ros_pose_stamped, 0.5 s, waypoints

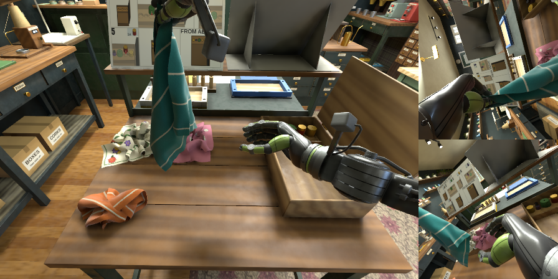R 460 -81 244, 26 92 -31, 96 -27 1, 46, tips 15 16 124, 21 77 125, 4 77 125, -12 77 122, -27 79 110. L 522 98 476, 56 69 -46, -78 63 0, 0, tips 13 -49 124, 22 -55 127, 1 -50 127, -13 -47 122, -28 -49 109. Base. Head 0 40. Camera 108 12 538, 76 -1 -65, 0 -100 1
right_pose: {position: {x: 0.4597, y: -0.0807, z: 0.2441}, orientation: {x: -0.642, y: -0.492, z: -0.470, w: 0.354}}
right_gripper: {position: 0.0459}
right_thumb: {thumb_x: 0.0153, thumb_y: 0.0161, thumb_z: 0.1239}
right_index: {index_x: 0.0213, index_y: 0.0770, index_z: 0.1252}
right_middle: {middle_x: 0.0043, middle_y: 0.0769, middle_z: 0.1251}
right_ring: {ring_x: -0.0122, ring_y: 0.0771, ring_z: 0.1217}
right_little: {little_x: -0.0273, little_y: 0.0790, little_z: 0.1095}
left_pose: {position: {x: 0.5222, y: 0.0975, z: 0.4764}, orientation: {x: -0.368, y: 0.771, z: 0.224, w: 0.469}}
left_gripper: {position: 0.0000}
left_thumb: {thumb_x: 0.0128, thumb_y: -0.0486, thumb_z: 0.1236}
left_index: {index_x: 0.0218, index_y: -0.0548, index_z: 0.1269}
left_middle: {middle_x: 0.0014, middle_y: -0.0498, middle_z: 0.1266}
left_ring: {ring_x: -0.0129, ring_y: -0.0472, ring_z: 0.1219}
left_little: {little_x: -0.0278, little_y: -0.0486, little_z: 0.1091}
base: {forward: 0.0000, left: 0.0000, turn_left: 0.000}
head: {pan: -0.001, tilt: 0.699}

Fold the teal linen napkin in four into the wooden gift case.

right_pose: {position: {x: 0.4597, y: -0.0806, z: 0.2441}, orientation: {x: -0.642, y: -0.492, z: -0.470, w: 0.354}}
right_gripper: {position: 0.0461}
right_thumb: {thumb_x: 0.0154, thumb_y: 0.0162, thumb_z: 0.1239}
right_index: {index_x: 0.0211, index_y: 0.0778, index_z: 0.1251}
right_middle: {middle_x: 0.0041, middle_y: 0.0775, middle_z: 0.1249}
right_little: {little_x: -0.0272, little_y: 0.0792, little_z: 0.1095}
left_pose: {position: {x: 0.5180, y: 0.0972, z: 0.4767}, orientation: {x: -0.259, y: 0.827, z: 0.166, w: 0.470}}
left_thumb: {thumb_x: 0.0186, thumb_y: -0.0758, thumb_z: 0.1099}
left_index: {index_x: 0.0190, index_y: -0.0320, index_z: 0.1171}
left_middle: {middle_x: 0.0048, middle_y: -0.0387, middle_z: 0.1203}
left_ring: {ring_x: -0.0128, ring_y: -0.0471, ring_z: 0.1219}
left_little: {little_x: -0.0277, little_y: -0.0485, little_z: 0.1091}
base: {forward: -0.0001, left: 0.0000, turn_left: 0.000}
